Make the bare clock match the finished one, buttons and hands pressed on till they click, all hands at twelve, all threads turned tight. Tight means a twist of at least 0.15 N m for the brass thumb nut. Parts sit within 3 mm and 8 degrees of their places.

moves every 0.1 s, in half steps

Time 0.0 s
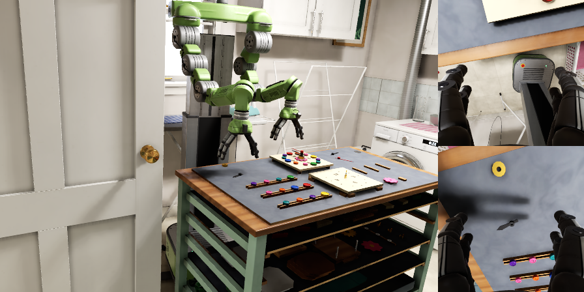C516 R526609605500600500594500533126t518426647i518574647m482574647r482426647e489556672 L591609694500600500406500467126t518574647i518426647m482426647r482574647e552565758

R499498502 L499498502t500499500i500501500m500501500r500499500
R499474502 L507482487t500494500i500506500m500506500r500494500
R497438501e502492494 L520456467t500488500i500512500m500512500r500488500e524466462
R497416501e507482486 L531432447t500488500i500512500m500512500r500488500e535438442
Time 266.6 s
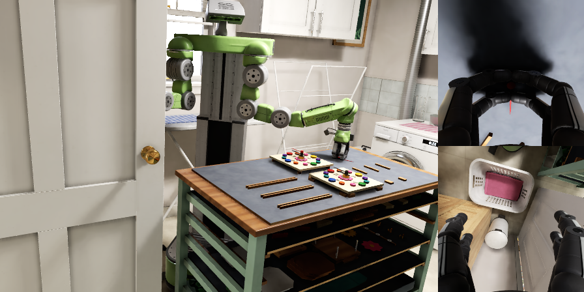C516 R393611643500600500573500431126t518426647i518574647m482574647r482426647e433575703 L653629674501600500553500585000t518507631i518493631m482493631r482507631e582585696

L499500504t500497497i500507496m500507495r500492495
L499490504t500493494i500514491m500514490r500485490
L499476497500498500500t500489491i500519486m500520485r500480485
L496468475500482500500
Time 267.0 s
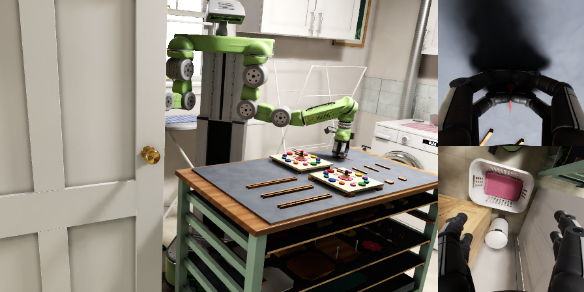C516 R393610643500600500573500431126t518426647i518574647m482574647r482426647e433575703 L653626673500600500552500586000t518507630i518494630m482494631r482507631e582584696

L490470450500464500500
L487472423500440500500m500519486
L484476407497420501500
L481480404497408501500
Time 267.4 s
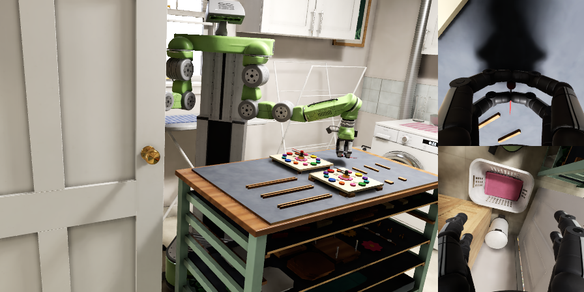C516 R393610643500600500573500431126t518426647i518574647m482574647r482426647e433575704 L650621657500600500508500600000t518507630i518494630m482494631r482507631e583577690

L479482408498402499500e505470461
L479482416500400500500e505480461
L475482419498400499500e505486461
Re500502500 L473482419498400499500e502480463
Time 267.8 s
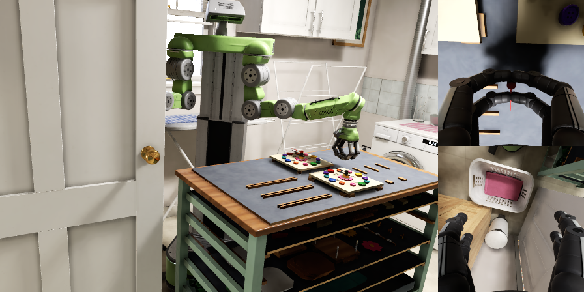C516 R393610643500600500573500431126t518426647i518574647m482574647r482426647e433575704 L646618638500600501441500581000t518507630i518494630m482494631r482507631e584571682

Re500504500 L472482416498400499500e501478460
Re498504499 L470482415498402499500e503478456
L468482410498402499500e502484452
L466482403498400499500e505486444
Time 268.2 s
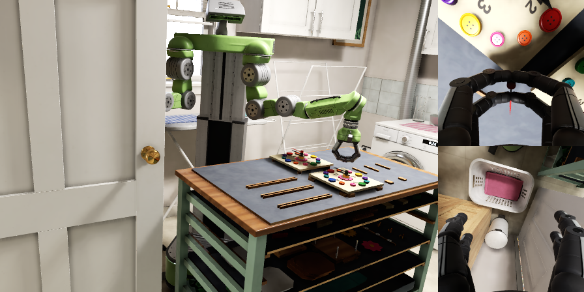C516 R393611643500600500573500431126t518426647i518574647m482574647r482426647e433575703 L640614620500600501403500523000t518507630i518494630m482494631r482507631e585567673

L464480396498400499500e505482436
L464480390498406499500e507476431
L467482389498414499500e507474426
Re499498497 L473490408498434499500e505484436
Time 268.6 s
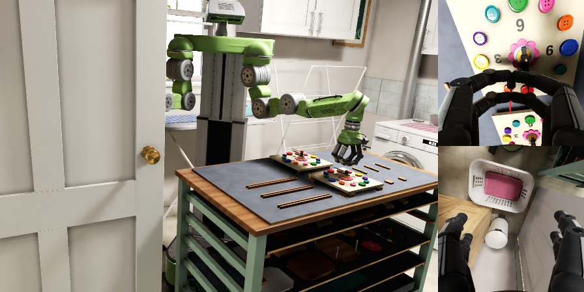C516 R393611643500600500572500431126t518426647i518574647m482574647r482426647e433575703 L633611597500600501409500460000t518507630i518494630m482494631r482507631e586562658

L481498434496458499500e503488455
L490500467496480499500e502496477
hold
hold
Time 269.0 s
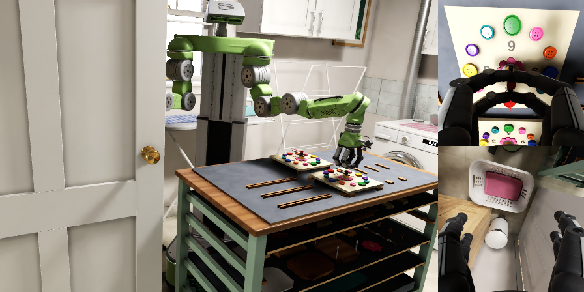C516 R393610643500600500573500431126t518426647i518574647m482574647r482426647e433575704 L631612590500600500415500448000t518507630i518494630m482494631r482507631e587560652

hold
L501500503
L501502503
L501504504
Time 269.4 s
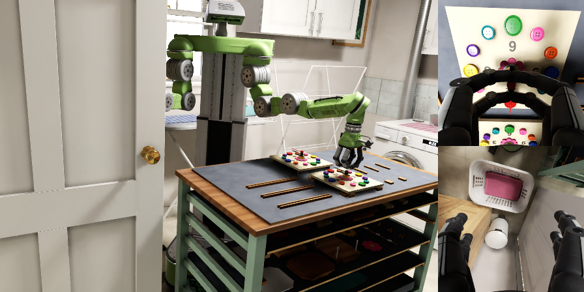C516 R393610643500600500572500431126t518426647i518574647m482574647r482426647e433575704 L632612590500600500415500448000t518507630i518494630m482494631r482507631e587561652

L499506504
L499504504
L497504503
L497504503
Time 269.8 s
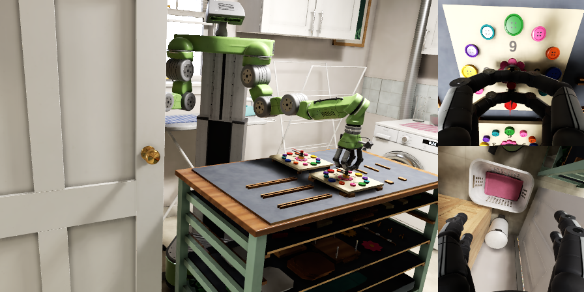C516 R393610643500600500573500431126t518426647i518574647m482574647r482426647e433575704 L632613590500600500415500448000t518507630i518494630m482493631r482507631e587561653

L499504502
L499504502
hold
hold
L497502503
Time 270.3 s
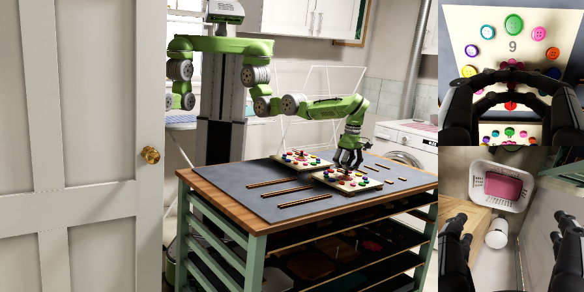C516 R393610643500600500573500431126t518426647i518574647m482574647r482426647e433575704 L632613590501600499415500448000t518507630i518494630m482493631r482507631e587562652

L497500503
L497500501
L500498500
hold
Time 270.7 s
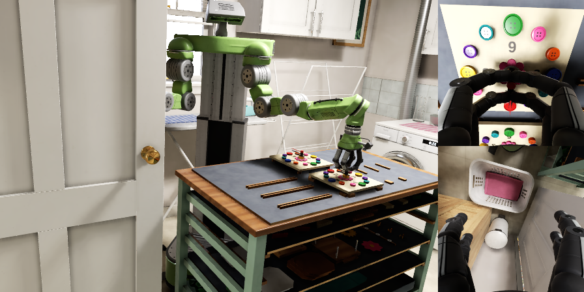C516 R393610643500600500573500431126t518426647i518574647m482574647r482426647e433575704 L632614590500600500415500448000t518507630i518494630m482493631r482507631e587562652

L501496503
hold
L502498505
L500498506
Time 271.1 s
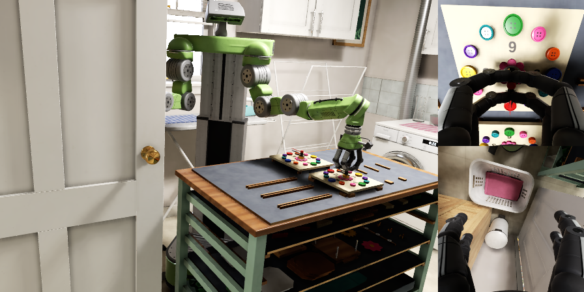C516 R393610643500600500572500431126t518426647i518574647m482574647r482426647e433575704 L632614590500600500415500448000t518507630i518494630m482494631r482507631e587562652

hold
L496498505
L494498504
L496498501
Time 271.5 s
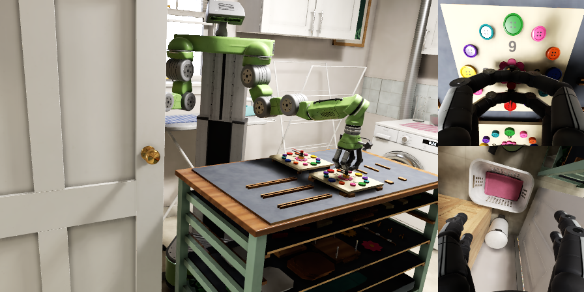C516 R393610643500600500573500431126t518426647i518574647m482574647r482426647e433575704 L631614590500600500415500448000t518507630i518494630m482493631r482507631e586562653

L496496499
L500496500
L501498503
hold
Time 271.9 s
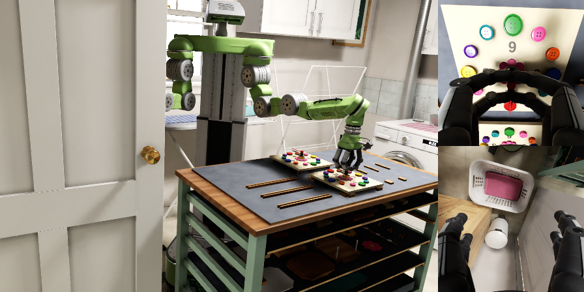C516 R393610643500600500573500431126t518426647i518574647m482574647r482426647e433575704 L632614590500600500415500448000t518507630i518494630m482494631r482507631e587562652

L499500504
hold
hold
L499498502
hold
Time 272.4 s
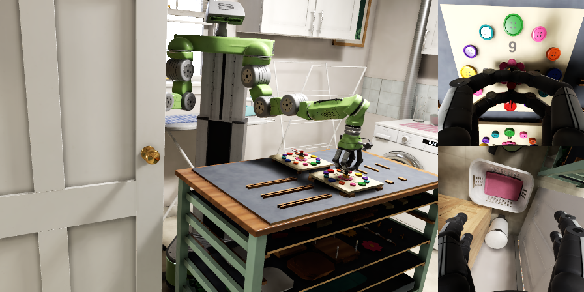C516 R393610643500600500573500431126t518426647i518574647m482574647r482426647e433575704 L632614590500600500415500448000t518507630i518494630m482494631r482507631e587562653

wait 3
L499504504
L499512504
L499516504
L499520502
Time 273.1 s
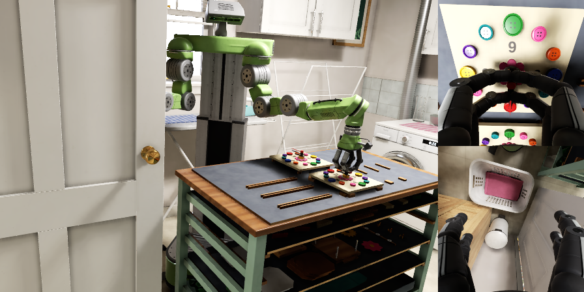C516 R393610643500600500572500431126t518426647i518574647m482574647r482426647e433575704 L632614590501600499415500448000t518507630i518494630m482493631r482507631e587562653

L499520502
hold
hold
L499510502t500494496i500510494m500510494r500489494
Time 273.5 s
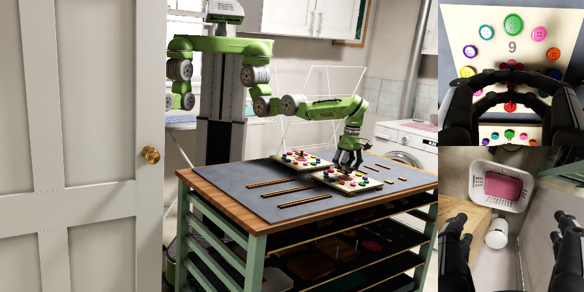C516 R393611644500600500573500431126t518426647i518574647m482574647r482426647e433575703 L632615590501600499415500448000t518507630i518494630m482493630r482507630e587562652

L499500502t500500501i500501500m500501500r500499500
L499498502t500501500i500499500m500499500r500501500
Lt500502500i500498500m500498500r500502500
L499498504t500503499i500497500m500497500r500503500
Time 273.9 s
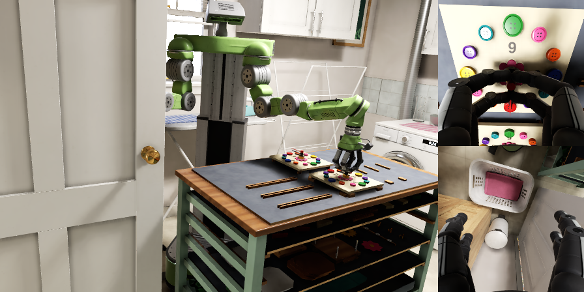C516 R393610643500600500573500431126t518426647i518574647m482574647r482426647e433575703 L632615590500600500415500448000t518508630i518493630m482492630r482508631e587562652

Lt500503500i500497500m500497500r500504500
Lt500509500i500491500m500491500r500509500
Li500491500m500491500r500509500
hold
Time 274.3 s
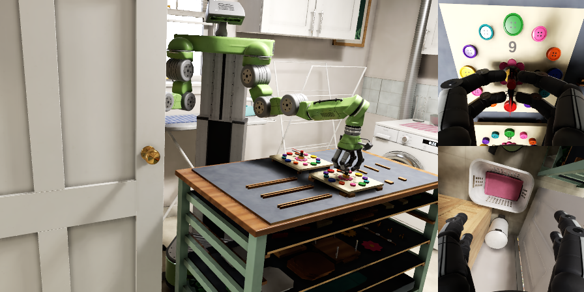C516 R393610643500600500572500431126t518426647i518574647m482574647r482426647e433575704 L632615590500600500415500448016t518516630i518485630m482484630r482516631e587562653

hold
L503468520
L511440542t501506501i500494500m500494500r500506500e503486520
L522434577t501512502i500488500m500489500r500511500e505492540
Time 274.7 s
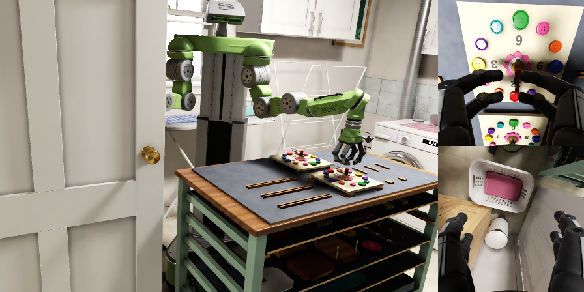C516 R393610643500600500573500431126t518426647i518574647m482574647r482426647e433575704 L633607595501600499415500448024t518520630i518480630m482480631r482520631e587560655

L529448610t500513501i500487500m500488500r500512500e505500559
L536454627m500491500e504498567
L537458625
L531466611t500501500
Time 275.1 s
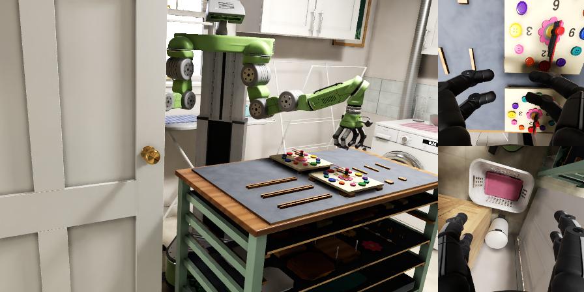C516 R393610643500600500572500431126t518426647i518574647m482574647r482426647e433575704 L641598620501600498415500448046t518531631i518469630m482470631r482530631e587560669

L525474587
L514484551
hold
hold
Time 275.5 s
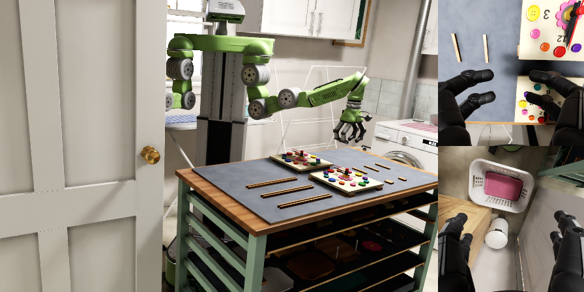C516 R393610643500600500572500431126t518426647i518574647m482574647r482426647e433575703 L643596628500600499415500448046t518531631i518469630m482469631r482531631e587558675

hold
hold
L499496504
hold
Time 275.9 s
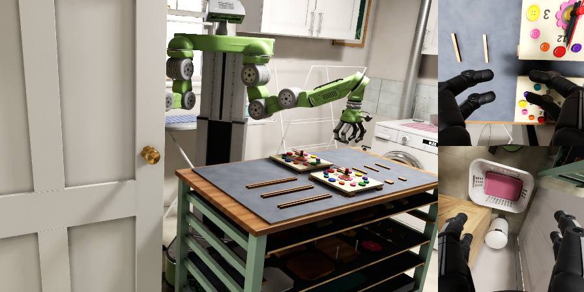C516 R393610643500600500573500431126t518426647i518574647m482574647r482426647e433575703 L643596628500600500415500448046t518531631i518469630m482469631r482531631e587558675

hold
hold
hold
hold
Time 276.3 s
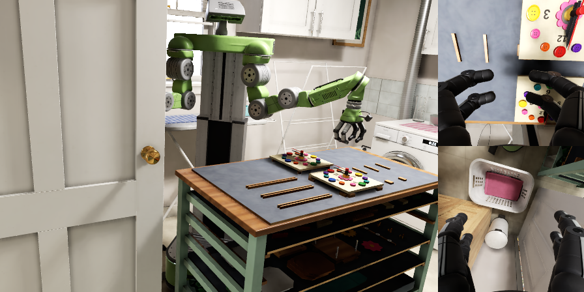C516 R393610643500600500573500431126t518426647i518574647m482574647r482426647e433575703 L643596628500600500415500448046t518531631i518469630m482469631r482531631e587558675

hold
hold
hold
hold
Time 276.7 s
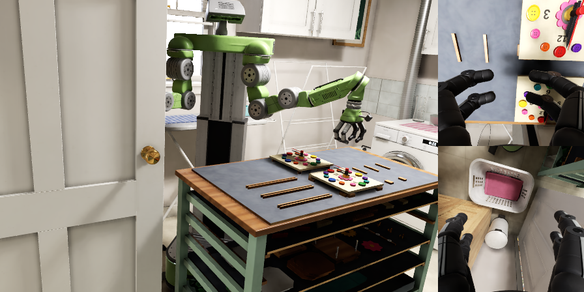C516 R393610643500600500573500431126t518426647i518574647m482574647r482426647e433575703 L643596628500600500415500448046t518531631i518469630m482469631r482531631e587558675

done
